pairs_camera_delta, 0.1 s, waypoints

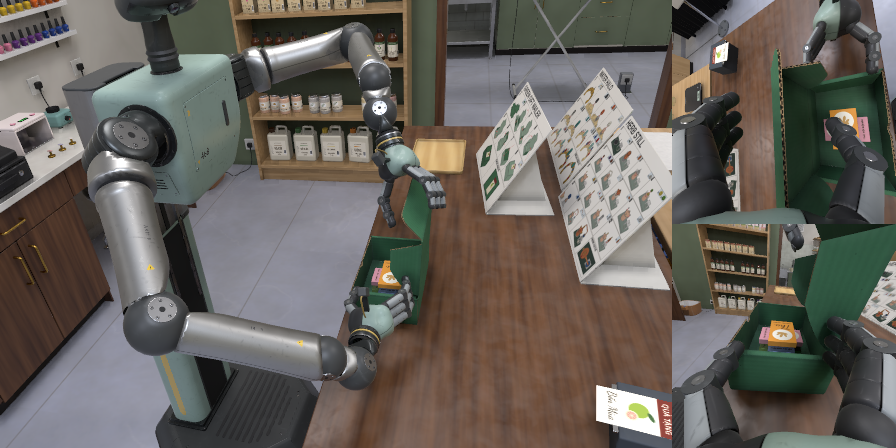R 99 147 1124, 28 -49 83, 93 -9 -36, 95, tips 0 -57 145, 23 56 146, 0 56 147, -23 55 147. L 167 -28 1116, 29 94 -16, -74 33 59, 99, tips 0 59 145, 23 -58 147, 0 -58 146, -23 -58 146. Base. Camera 819, -8 -85 -53

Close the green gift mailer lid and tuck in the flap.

R: position x=+0 y=+8 z=+5 rotation rx=-1.1 ry=+0.8 rz=-0.6 grip=+7 thumb thumb_x=+0 thumb_y=-7 thumb_z=-1 index index_x=+0 index_y=+0 index_z=+0 middle middle_x=+0 middle_y=+0 middle_z=+0 ring ring_x=+0 ring_y=+1 ring_z=+0 | L: position x=-2 y=-2 z=+3 rotation rx=+8.1 ry=-8.6 rz=+13.6 grip=+1 thumb thumb_x=+0 thumb_y=+0 thumb_z=+0 index index_x=+0 index_y=+1 index_z=+0 middle middle_x=+0 middle_y=+0 middle_z=+0 ring ring_x=+0 ring_y=+0 ring_z=+0 | base forward=+0 left=+0 turn_left=+0.0
